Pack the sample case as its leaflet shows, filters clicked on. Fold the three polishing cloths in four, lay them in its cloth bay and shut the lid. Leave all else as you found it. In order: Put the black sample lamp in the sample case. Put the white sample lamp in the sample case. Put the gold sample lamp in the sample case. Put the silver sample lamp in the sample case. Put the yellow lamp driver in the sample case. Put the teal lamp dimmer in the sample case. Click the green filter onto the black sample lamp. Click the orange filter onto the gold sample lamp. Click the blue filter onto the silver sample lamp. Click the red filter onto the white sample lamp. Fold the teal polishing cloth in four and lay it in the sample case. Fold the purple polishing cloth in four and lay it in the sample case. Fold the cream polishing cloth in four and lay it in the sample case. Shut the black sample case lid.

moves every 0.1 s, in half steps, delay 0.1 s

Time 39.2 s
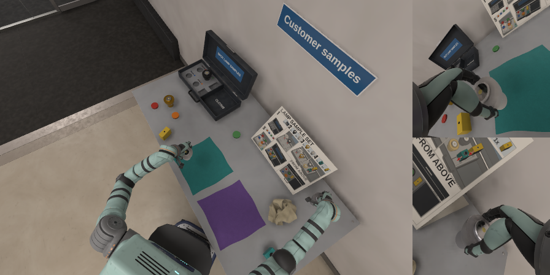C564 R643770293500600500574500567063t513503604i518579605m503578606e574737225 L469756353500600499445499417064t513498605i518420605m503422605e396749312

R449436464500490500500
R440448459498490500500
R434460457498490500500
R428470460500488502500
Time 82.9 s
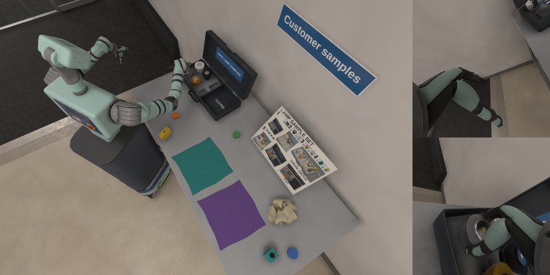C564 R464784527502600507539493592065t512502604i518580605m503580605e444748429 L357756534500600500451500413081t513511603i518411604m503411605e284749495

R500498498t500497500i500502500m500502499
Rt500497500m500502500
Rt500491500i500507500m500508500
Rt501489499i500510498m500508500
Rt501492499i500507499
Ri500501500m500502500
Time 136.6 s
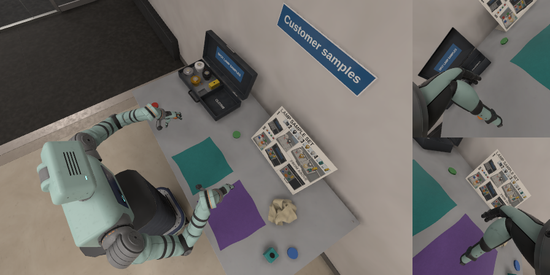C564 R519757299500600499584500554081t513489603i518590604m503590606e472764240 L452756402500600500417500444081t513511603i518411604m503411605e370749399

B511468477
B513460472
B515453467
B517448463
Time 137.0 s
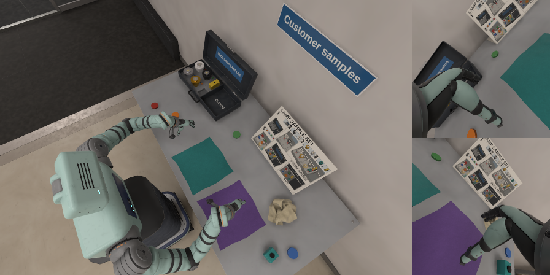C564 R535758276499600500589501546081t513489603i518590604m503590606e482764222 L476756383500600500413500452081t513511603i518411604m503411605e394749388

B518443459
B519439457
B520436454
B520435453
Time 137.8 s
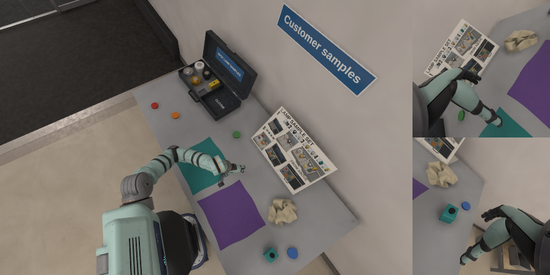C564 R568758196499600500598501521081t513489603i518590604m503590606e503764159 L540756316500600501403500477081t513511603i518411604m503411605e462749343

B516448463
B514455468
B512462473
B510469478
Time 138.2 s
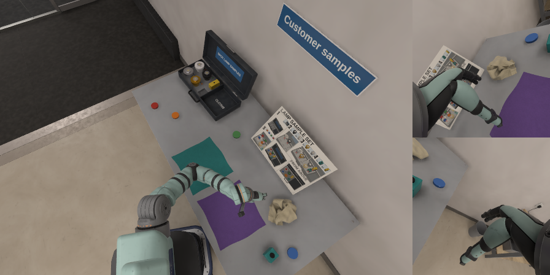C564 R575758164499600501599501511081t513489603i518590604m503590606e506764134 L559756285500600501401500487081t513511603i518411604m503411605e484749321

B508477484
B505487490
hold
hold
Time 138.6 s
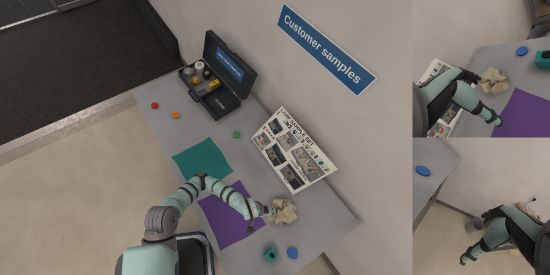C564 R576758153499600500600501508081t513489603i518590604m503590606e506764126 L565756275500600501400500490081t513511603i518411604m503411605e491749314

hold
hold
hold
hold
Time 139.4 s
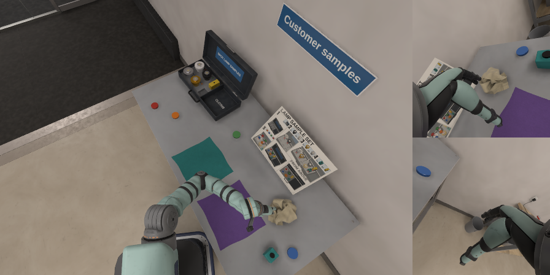C564 R576758155500600500600500508081t513489603i518590604m503590606e506764126 L565756275500600500400500490081t513510603i518412605m503412605e492749313

L528498459500506500500t500499500
L538500442500508500500i500499500
L545504436500508500500t500492503i500502501m500503501
L547508435500508498500t500498501i500499500m500503500
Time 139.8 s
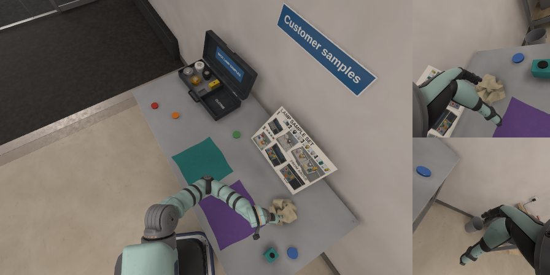C564 R576758154500600500600500508081t513489603i518590604m503590606e506764126 L573757264499600501400499495081t513508604i518415606m503412605e501749305

L547512437500508498500t500490502i500504501m500504500
L547514437500510498500t500474502i499516502m500510500
L547518439498510498500t500500499i500502499m500503500
L549522439498510498500t500492500i500503500m500505500
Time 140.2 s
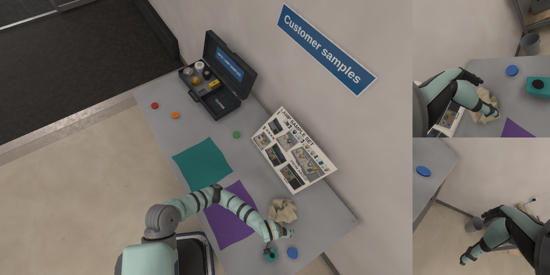C564 R576758154500600500600500508081t513489603i518590604m503590606e506764126 L584761250499600501400499502054t513491607i517428608m503420605e510747295

L548526441500510498500t500512498i501487497m500499500
L546530443500512498500t500505499i501492498m500501500
L544536446498512498500i500492498
L543542450498510498500t500502499i500496498m500501500
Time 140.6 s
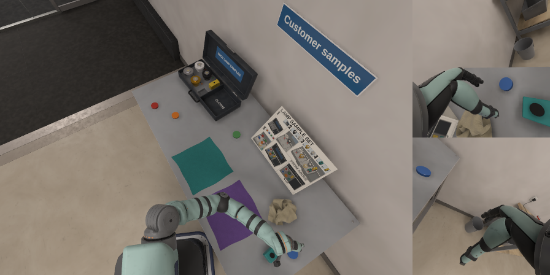C564 R576758154500600500600500508081t513489603i518590604m503590606e506764126 L595768238499600501401499510066t513500605i518421607m503420605e516745284

L542552462i500496498
L539560474i500496498
L532560483t500497501i500495499m500502500
L525554491t501480500i500505501m500507500
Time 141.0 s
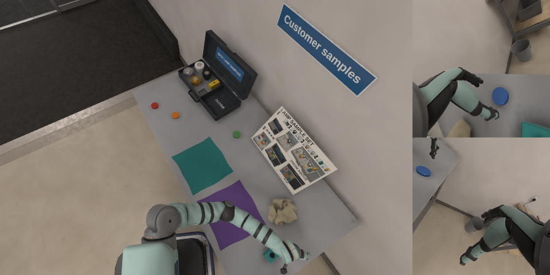C564 R576758154500600500600500508081t513489603i518590604m503590606e506764126 L604781231499600501401499513066t513500605i517420607m503421605e520743275

L517538496t500501500i500497499m500500499
L508522501t500505499i500498498m500498500
L502510502i500495498
Li500496498
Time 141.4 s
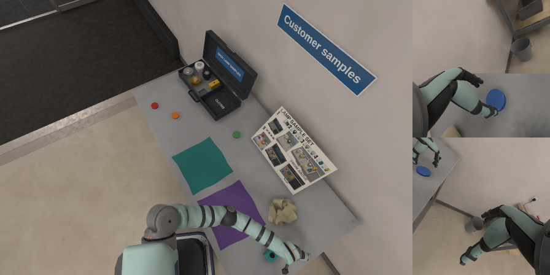C564 R576758154500600500600500508081t513489603i518590604m503590606e506764126 L607788230500600501401500513064t513499605i517421607m503422605e520742272

Li500496498
L498496502
Lt500485500i500501500m500505499
L498502502t501468497i500513501m500511499
L496510502t500502500i501493498m500499500
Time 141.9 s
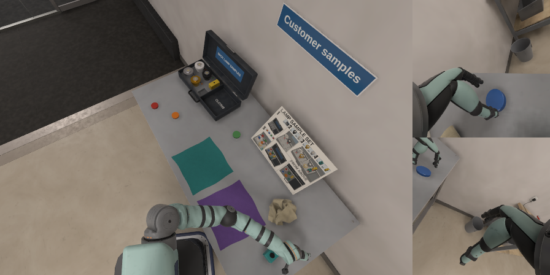C564 R576758154500600500600500508081t513489603i518590604m503590606e506764126 L607788230500600500401500513049t513488605i517427608m503426605e520742271

L496520504i501491498
L498528504498500502500i501487497
L498528504i500493498
L496524502500500500500i500495498
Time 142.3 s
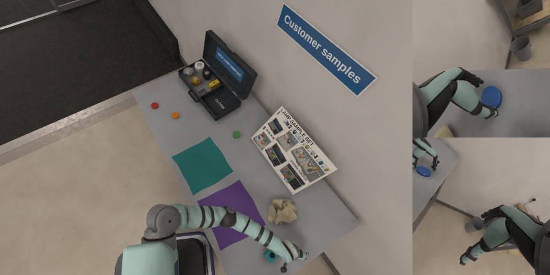C564 R576758154500600500600500508081t513489603i518590604m503590606e506764126 L607794230499600500401499512065t513499605i518421607m503422605e520743270

L496516500i500496498
L498508500t500495500m500502500
L498502502t501477499i500507501m500508500
Lt502462494i499519501m500513499
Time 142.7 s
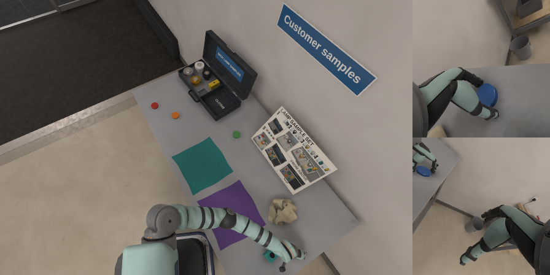C564 R576758154500600500600500508081t513489603i518590604m503590606e506764126 L607797230499600500401499513057t513493605i517423607m503424605e520744269

Lt500507499i500496498m500497500
Lt500516499i501491496
Lt500518499i501490495m500492500
Lt500509500i500497497m500497500
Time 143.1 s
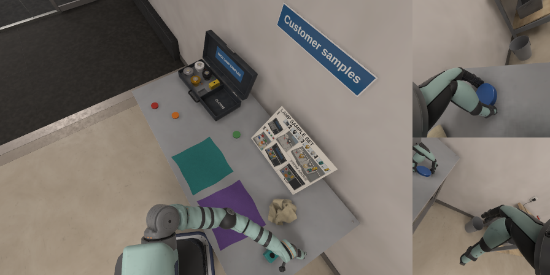C564 R576758154500600500600500508081t513489603i518590604m503590606e506764126 L607797230499600500401499512065t513499604i518421606m503421605e519744269

Lt500502500
Lt500498500i500502501m500501500
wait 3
Lt500496500i500504500m500503500
Lt500494500i500506500m500505500
Lt500494500m500505500
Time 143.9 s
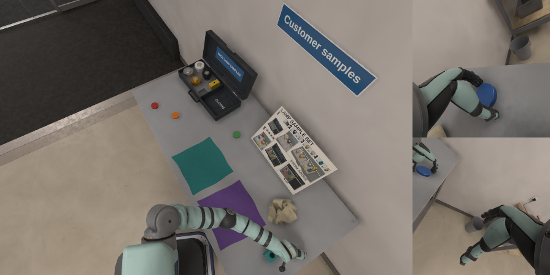C564 R576758154500600500600500508081t513489603i518590604m503590606e506764126 L607797230499600500401499512063t513499604i518423605m503422605e519744269

Lt500494500i500505500m500505500
Lt500494500i500505500m500505500
Li500505500m500505500
Lt500495500i500505500m500505500
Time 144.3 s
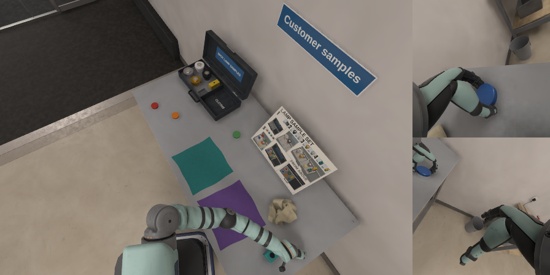C564 R576758154500600500600500508081t513489603i518590604m503590606e506764126 L607797230499600500401499512050t513492604i518430605m503429605e519744269

Lt499500500i500501500m500505500
Lt500497500i500502500m500501500
Lt500490500i500505500m500502500
Lt501483498i500509499m500503499
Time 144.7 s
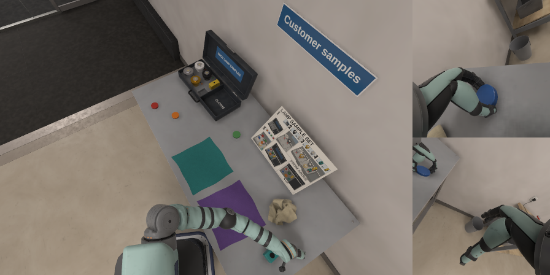C564 R576758154500600500600500508081t513489603i518590604m503590606e506764126 L607797230499600500401499512047t513491604i518432605m503431606e519744269

Lt501482498i499510499m500505499
Lt501482497i499512498m500507498
hold
hold
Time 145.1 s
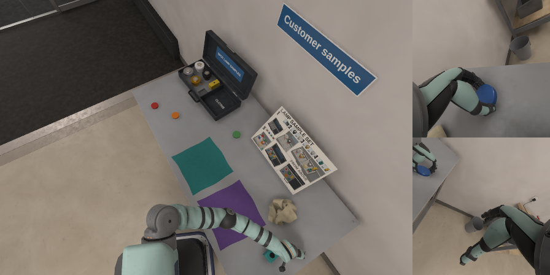C564 R576758154500600500600500508081t513489603i518590604m503590606e506764126 L607797230499600500401499512045t513489604i518433605m503431605e519744269

Li500511499
hold
hold
L496482502
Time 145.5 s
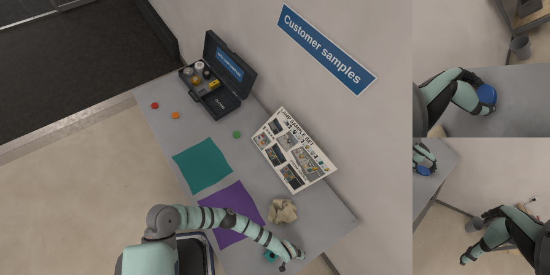C564 R576758154500600500600500508081t513489603i518590604m503590606e506764126 L607797230499600500401499512044t513489604i518433605m503431605e519744269

L496464504500500498500
L496442504
L495426506500498500500
L490420517500496500500
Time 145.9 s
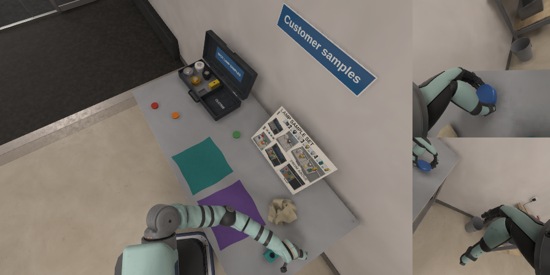C564 R576758154500600500600500508081t513489603i518590604m503590606e506764126 L607786231500600500401500512044t513489604i518433605m503431605e520743273

L483420528500496500500e500490536
L476426540500496500500e497492544
L469432547500494500500
L460444554500492500500
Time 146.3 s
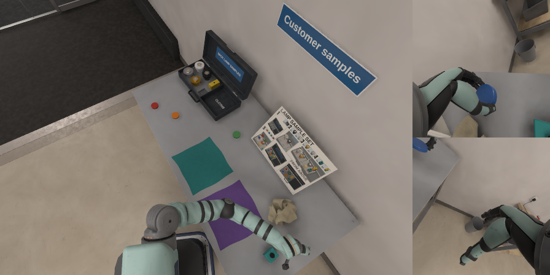C564 R576758154500600500600500508081t513489603i518590604m503590606e506764126 L602770239501600500400501508044t513489604i518433605m503431605e518742282

L452456559500492502500
L445466563500492502500
L443472562500490502500
L441476562500490502500
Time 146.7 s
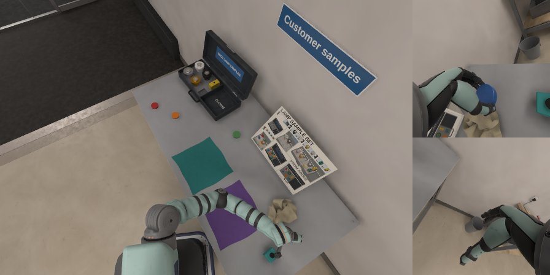C564 R576758154500600500600500508081t513489603i518590604m503590606e506764126 L591763252501600500400501502044t513489604i518433605m503431605e511746294

L439480564500492502500
L439484564500492502500
L439488564500492502500
L439490564500492502500
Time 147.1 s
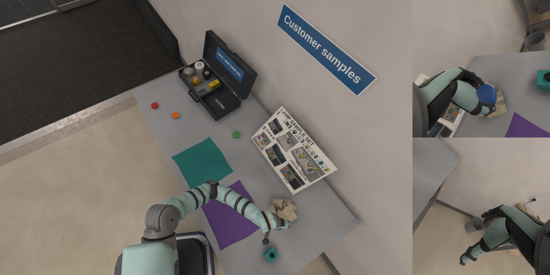C564 R576758154500600500600500508081t513489603i518590604m503590606e506764126 L578759266501600500400501495044t513489604i518433605m503431605e501748305

L439492560500492502500
L444494554500494502500
L451496547502494502500
L464498532
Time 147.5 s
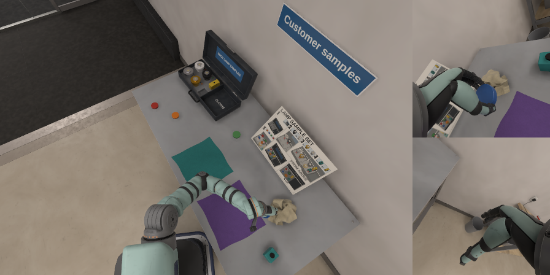C564 R576758155500600500600500508081t513489603i518590604m503590606e506764126 L566758278501600500400501490044t513489604i518433605m503431605e490749315

L478500520
L489498509
hold
hold
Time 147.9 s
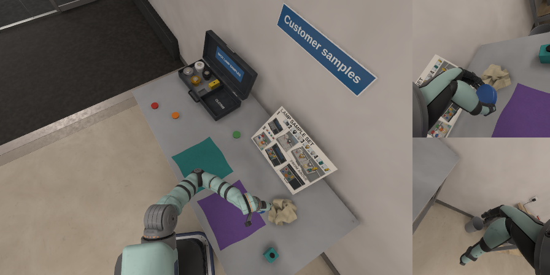C564 R576758154500600500600500508081t513489603i518590604m503590606e506764126 L563758281500600500401500490044t513489604i518433605m503431605e487749317

hold
hold
hold
L498498498
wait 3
R497496514500498500500t500501500i500499500
R497498532500494500500m500499500 Li499511498m501506499
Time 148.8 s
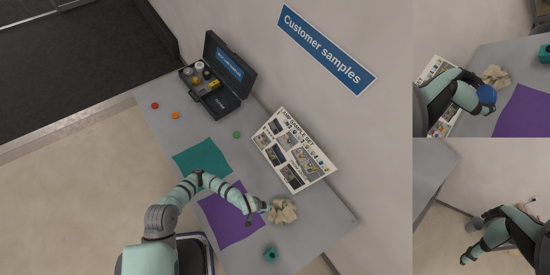C564 R576758155499600500600501508081t513489603i518589604m503590606e507764127 L564758280500600500401500490044t513489604i518433605m503431605e487749317

R498498554500490500500
R498498572500486500500t500501501i500499501m500498500
R497500582500484500500
R499502586500482498500t500502501i500498501m500498500
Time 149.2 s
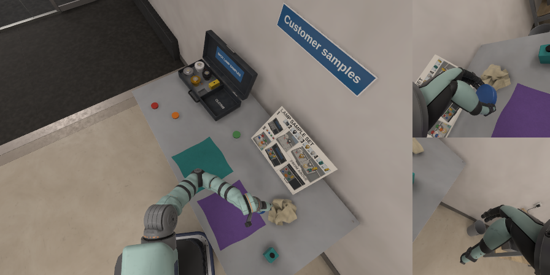C564 R576758168499600500599501516081t513490603i518588604m503588606e510763133 L564758280500600500401500490044t513489604i518433605m503431605e487749317

R499504588502482498500
R497506586502482500500t500502501i500498501m500498500
R497508586500480500500t500505501i500496501m500499500
R499510586500480500500t500516503i500489502m500495500
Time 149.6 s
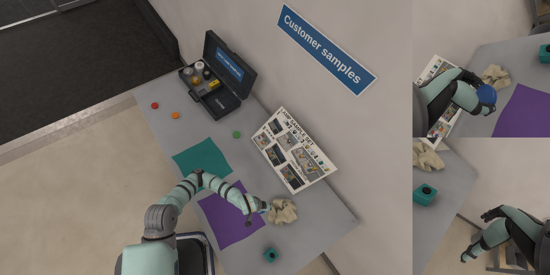C564 R576760188500600499595501530081t513492604i518586605m503586606e514762142 L564758281500600500401500490044t513489604i518433605m503431605e487749317

R499512584502480498500t500502501i500499500m500499500e529480513
R499514584502480498500t500514502i500492501m500494500e529476509
R499516582502480500500t500494499i500504499m500499500e526478521
R500520580502480500500t500504501i500496501m500497500e530472517
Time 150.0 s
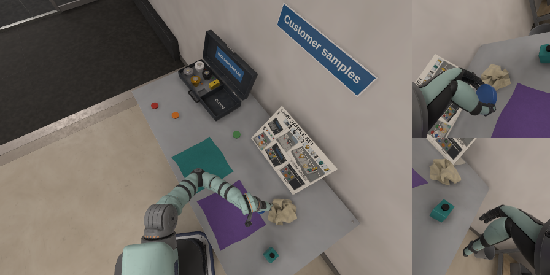C564 R576763207500600499590500544065t513503607i518579607m503582606e519758146 L564758281500600500401500490044t513489604i518433605m503431605e487749317

R500532576502482500500t500492498i500505499m500502500e524478517
R503542571502484500500i500503499e518480516
R502546557502488500500e517482510
R500544540502490498500e509490509
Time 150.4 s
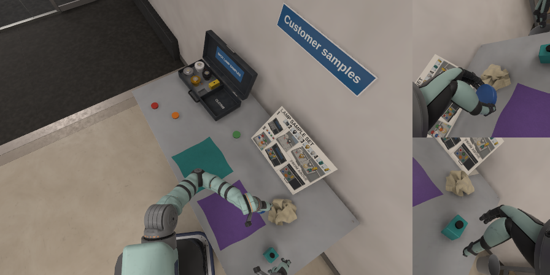C564 R577772224500600499583501555072t513498605i518582606m503583606e524753150 L564758281500600500401500490044t513489604i518433605m503431605e487749317

R499532526e505494507
R500520516502496500500e506492503 L498496498
R499508506
hold
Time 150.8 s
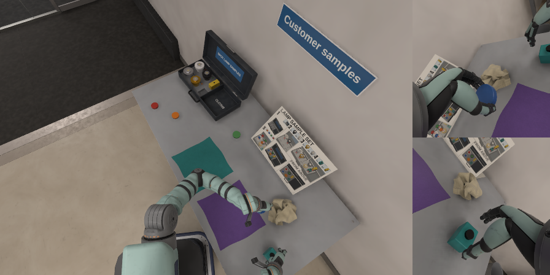C564 R577779230500600499581500559075t513496605i518583606m503583606e525752151 L564758281500600500401500490044t513489604i518433605m503431605e487749317

hold
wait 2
R498498496
hold
hold
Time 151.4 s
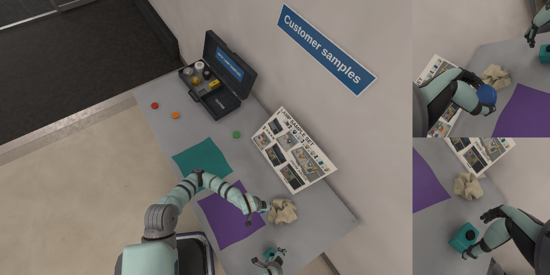C564 R577779229500600500581500559075t513496605i518583606m503583606e525752151 L564758281500600500401500490044t513489604i518433605m503431605e487749317

hold
R500508498
R500524498502500500500
R498538498
R498544498
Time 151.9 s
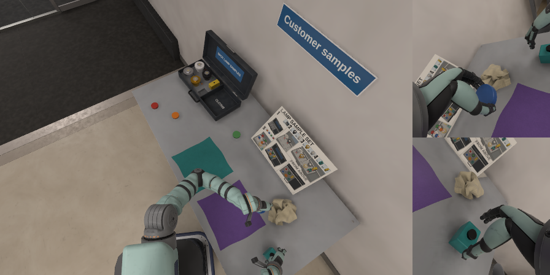C564 R577783229500600500581500559075t513496605i518583605m503583606e524753151 L564758281500600500401500490044t513489604i518433605m503431605e487749317

R498534498
R498520498
R498510496
hold
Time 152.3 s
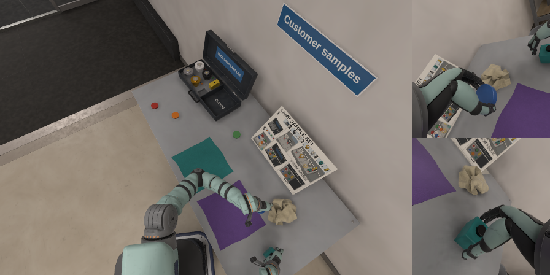C564 R578790229500600500581500559075t513496605i518583605m503583606e523755151 L564758281500600500401500490044t513489604i518433605m503431605e487749317

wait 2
Rt500504500i500496500m500496500
hold
Rt500504500i500496500m500496500
Rt500504500i500496500m500495500
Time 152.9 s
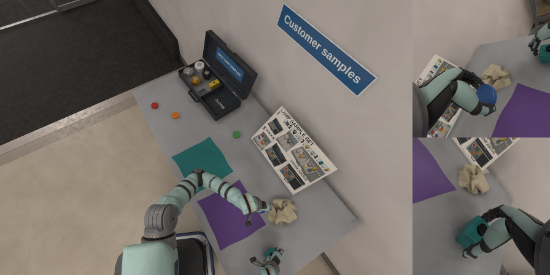C564 R578790229500600500581500559068t513499605i518579606m503580606e523755151 L564758281500600500401500490044t513489604i518433605m503431605e487749317

Rt500504500i500496500
Rt500504500i500496500m500495500
Rt500504500i500496500m500495500
Rt500504500i500496500m500495500
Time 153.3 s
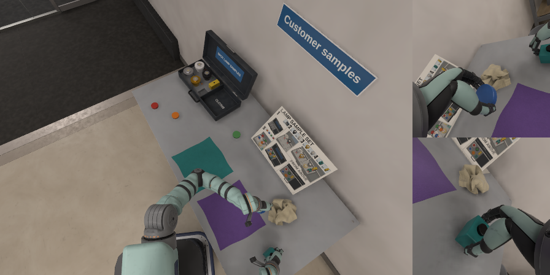C564 R578790229500600500581500559059t513503605i518575606m503575606e523755151 L564758281500600500401500490044t513489604i518433605m503431605e487749317

Ri500496500m500495500
Rt500504500i500496500m500495500
Rt499500500i500500499m500500499
Rt500511500i500494500m500497499
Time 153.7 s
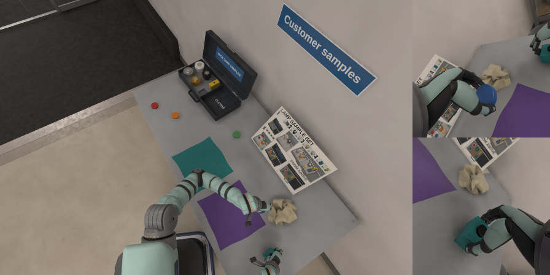C564 R578790229500600500581500559054t513505605i518571605m503571606e522755151 L564758281500600500401500490044t513489604i518433605m503431605e487749317

Rt501522498i500488499m500494499
Rt502529495i500483498m500490498
Rt502527495
Rt502527494i499481497m501488498
hold
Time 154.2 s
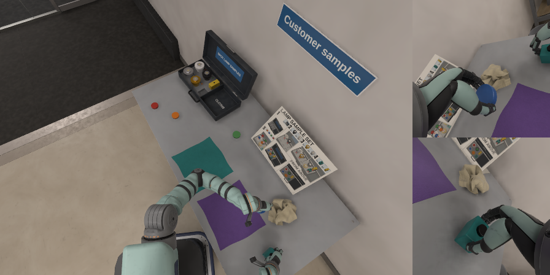C564 R578790229500600500581500559050t513508605i518571605m503571605e522755151 L564758281500600500401500490044t513489604i518433605m503431605e487749317

hold
Rm500489498
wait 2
R498482500
R496464498
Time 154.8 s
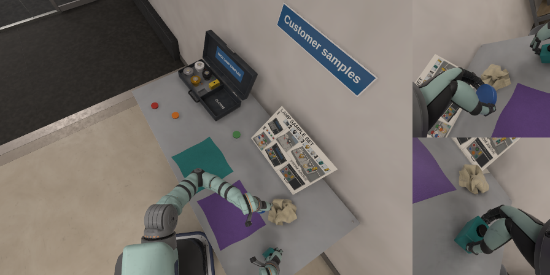C564 R577790229500600500581500559050t513508604i517570605m503571605e523754151 L564758281500600500401500490044t513489604i518433605m503431605e487749317

R497444494500504500500
R499430488500510500500
R501426472500518498500
R501430454500524500500
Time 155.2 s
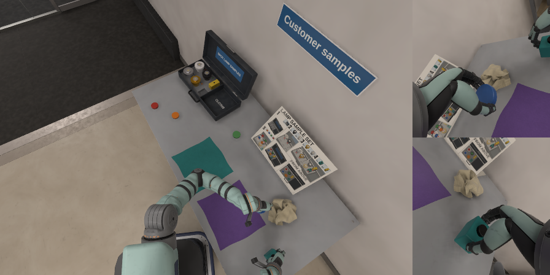C564 R577777228500600501584500555050t513508604i517570605m503571605e524753150 L564758281500600500401500490044t513489604i518433605m503431605e487749317

R501440438500524500500
R502450428498524500500e501498468
R502460422498526500500
R500470420500526500500
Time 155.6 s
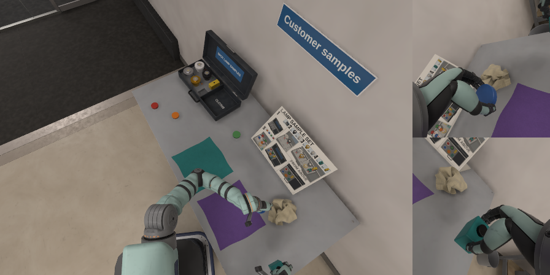C564 R578766214500600500592499538050t513508604i517570605m503571605e524753144 L564758281500600500401500490044t513489604i518433605m503431605e487749317

R499478417500526500500
R499480413498524502500
R499482413498522502500
R497486415500522500500
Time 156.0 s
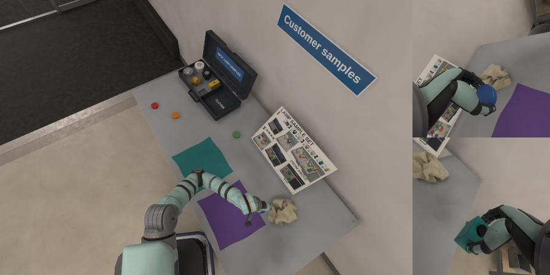C564 R578761196500600500598500520050t513508604i517570605m503571605e521755135 L564758281500600500401500490044t513489604i518433605m503431605e487749317

R497490413500522500500 Li499511499m500505500
R497492415498520500500
R496492423498518500500
R497494435500516500500
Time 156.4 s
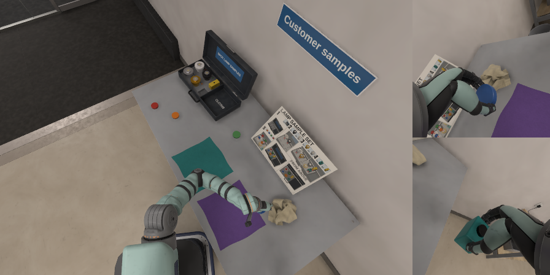C564 R578759178501600501600499505050t513508604i517570605m503571605e516757126 L564758281500600500401500490045t513489604i517432605m503431605e487749317

R497498453498510502500
R497498472498506500500
R497496486
hold
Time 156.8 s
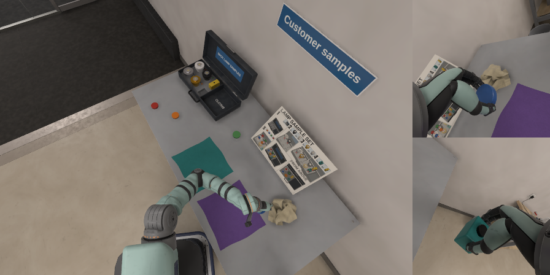C564 R578759169501600500600499498050t513508604i517570605m503571605e514757123 L564758281500600500401500490045t513489604i517432605m503431606e487749317

hold
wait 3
R498498502
hold
hold
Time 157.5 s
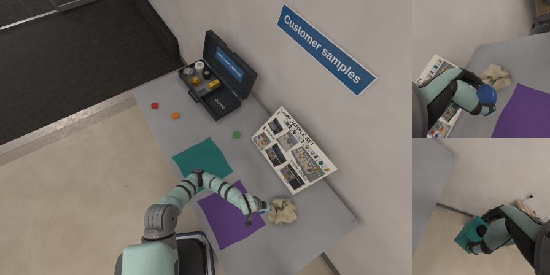C564 R578759169501600500600499498050t513508604i517570605m503571605e514757123 L564758281500600500401500490045t513489604i517432605m503431606e487749317

hold
B499502501
Rt501528495i500482498 B498508505
B496516510
